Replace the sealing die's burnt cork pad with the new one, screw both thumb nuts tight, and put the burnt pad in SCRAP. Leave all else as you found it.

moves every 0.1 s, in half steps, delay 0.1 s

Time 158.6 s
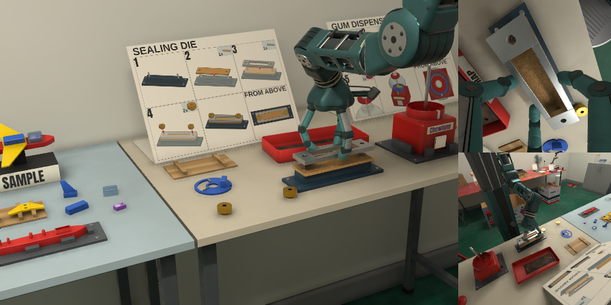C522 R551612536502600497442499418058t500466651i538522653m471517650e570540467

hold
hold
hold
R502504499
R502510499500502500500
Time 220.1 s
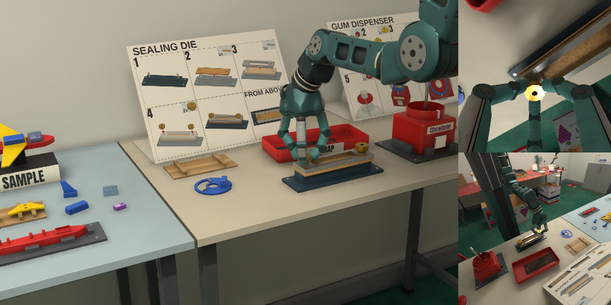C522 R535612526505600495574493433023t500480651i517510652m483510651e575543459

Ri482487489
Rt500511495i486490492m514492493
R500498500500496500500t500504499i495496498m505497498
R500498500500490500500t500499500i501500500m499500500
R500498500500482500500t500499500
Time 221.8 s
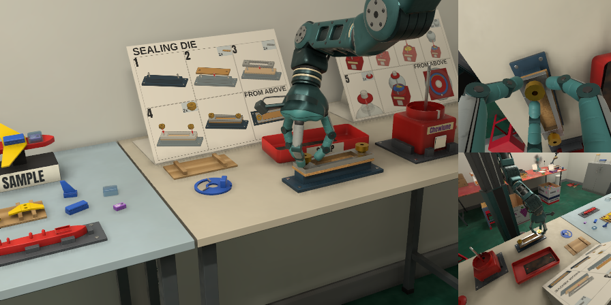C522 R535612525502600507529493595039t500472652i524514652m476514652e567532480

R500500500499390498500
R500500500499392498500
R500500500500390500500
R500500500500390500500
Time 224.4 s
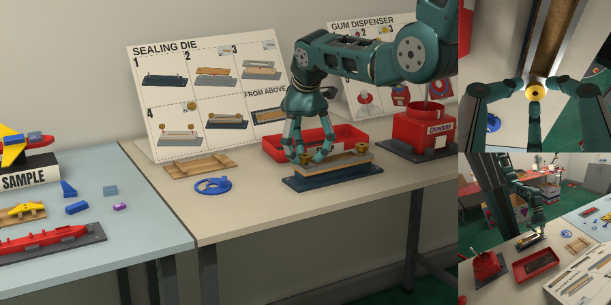C522 R535612526501600493521493402036t500474652i523513652m477513652e573543457

Rt500504500i496498500m504498500
R502500499500502500500i496498500m504498500
R502500499500506500500t500504500i499500500m504498500
R500502500499514498500t500502499i496498498m503498498
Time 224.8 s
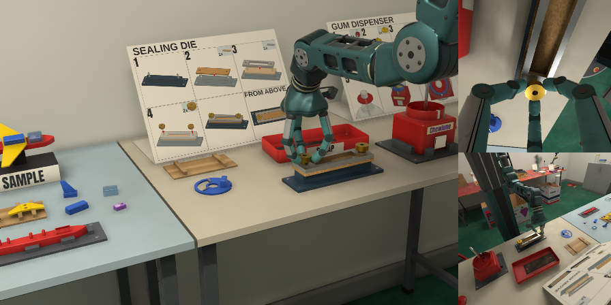C522 R535612526501600493519493402027t500478652i519511653m481511652e573543457

R500502500499526498500t500508496i488493494m512493494
R501502497500558500500t500511495i484491492m515491492
R502500499500592500500
R502500499500608500500t500512495i485491492m515491492
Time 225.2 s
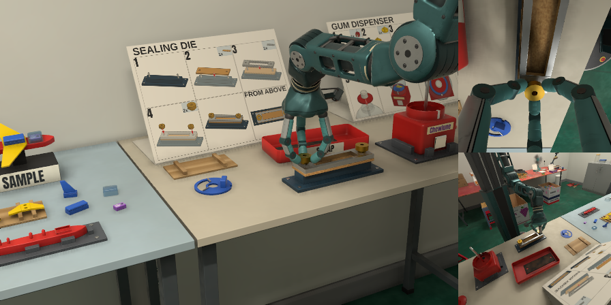C522 R535612525500600493496493400024t500479652i518510652m482510652e572543458

R502500499500612500500t500513494i483490491m517490491
R501500497499610498500t500515493i481489489m519489489
R499500498499610498500t500516493
R499500498500610500500
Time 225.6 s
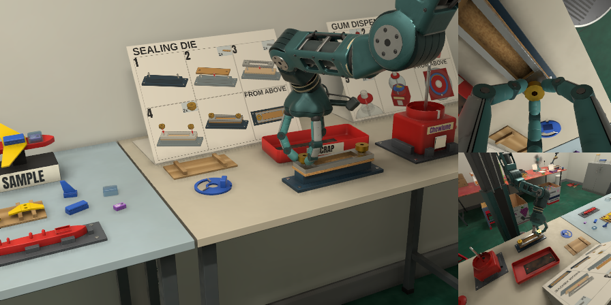C522 R536612525494600495425493434024t500480651i517510652m483510652e565539465

R499500498498612501500m520488489
R499500498498612501500
R499500498497610499500
R499500498499608498500
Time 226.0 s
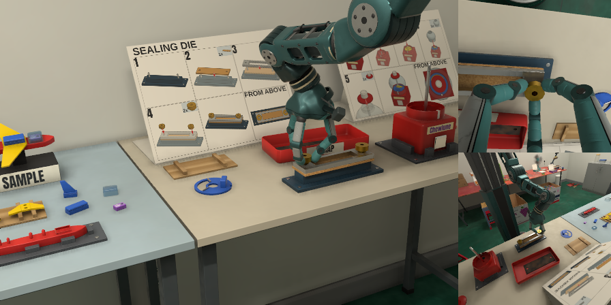C522 R536612525492600501401492510023t500480652i517510652m483510652e559532476

R499500498500610500500
R499500498500610500500
R500500500498610501500
R500500500499610503500
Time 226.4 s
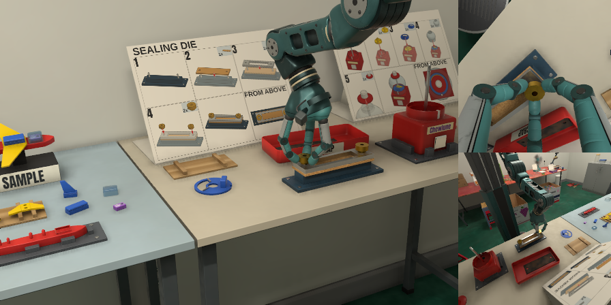C522 R535612525496600506439493579023t500480651i517510652m482510652e558527484

R500500500501612502500
R500500500500612500500
R500500500500610500500
R500500500501610502500
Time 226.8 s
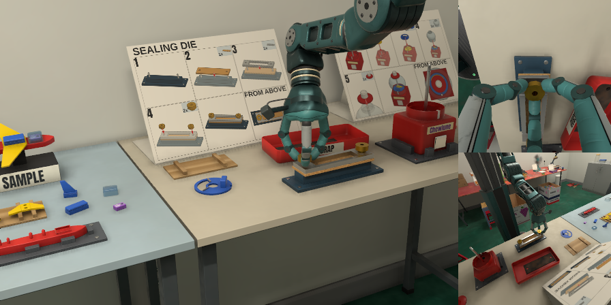C522 R535612525502600507517493598023t500480652i517510652m483510652e564530483

R500500500501610502500
R500500500501612502500
R500500500502612499500
R500500500502612499500
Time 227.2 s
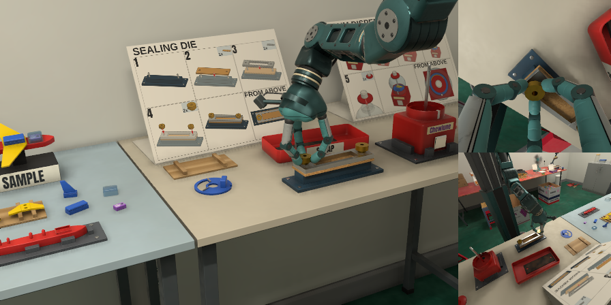C522 R535612525506600503583493555023t500480652i517510652m483510652e571537474

R500500500503610501500
R500500500503610501500
R500500500502608499500
R500500500502588499500
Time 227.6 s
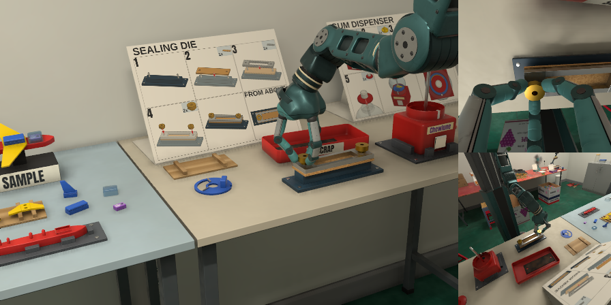C522 R535612525507600497597493477023t500480652i517510652m483510652e575542463

R500500500504564498500
R500500500504536498500
Rt500515492i481488489m519488488
hold
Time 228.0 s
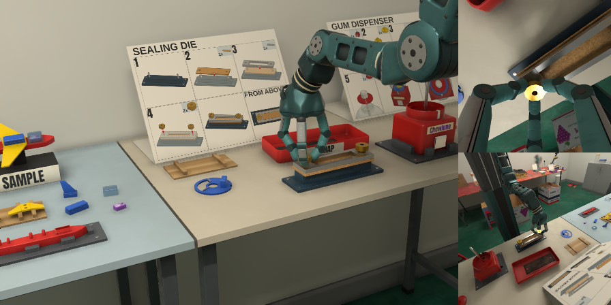C522 R535612525505600495574493433023t500480652i518510652m483510652e575543458

hold
R500500500500496500500t500508497i490494495m510494495
R500498500500490500500t500500501i499500500m500500501
R500498500500480500500t500499500i501500500m499500500
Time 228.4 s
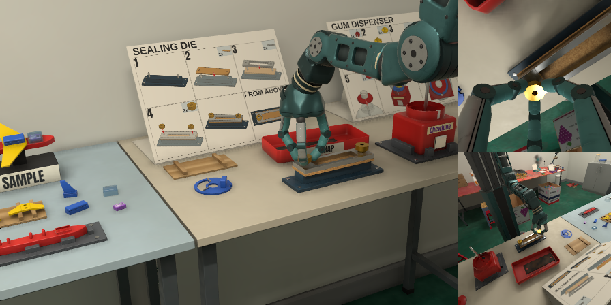C522 R535612525505600495575493434024t500480651i518510652m483510652e575543458

R500500500502466499500t500499500i501501500m499501500
R502500499499436498500t500498499i501501499m499501499
R500500500499408498500t500498500i502501500m498501500
R500500500500394500500t500495500i505503500m495503500
